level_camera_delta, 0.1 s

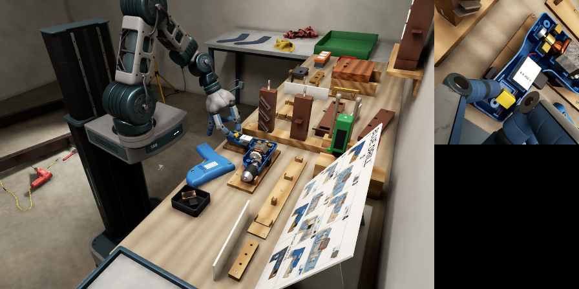R 44 552 929, 43 87 -25, -56 3 -83, 29, tips 0 -23 158, -24 0 99, 0 25 159, -124 0 138. Base. Camera 624, -2 55 83, 100 3 0

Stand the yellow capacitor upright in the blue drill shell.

R500500499500498500502t500499500i500500500m500501500r500500500 B500500500
